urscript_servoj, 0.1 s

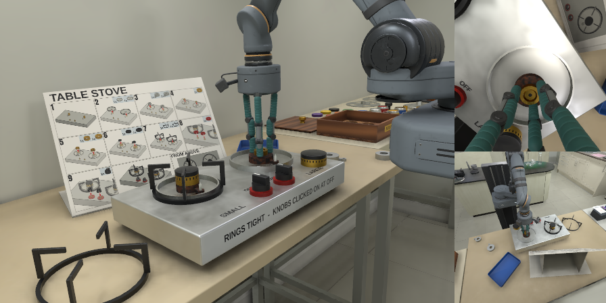R joints -51 54 27 117 -11 42 72, 483 108 105, 0 0 -100, 100 6 0, 32. Torso joints 799. Camera -94 811 356, 68 -69 -27, -72 -69 -5
servoj([-0.8923, 0.9397, 0.4626, 2.0478, -0.1840, 0.7368, 1.2643])
rq_move(192)
set_torso([0.799])

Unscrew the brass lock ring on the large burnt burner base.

servoj([-0.8896, 0.9421, 0.4591, 2.0559, -0.1767, 0.7243, 0.7620])
rq_move(255)
set_torso([0.800])
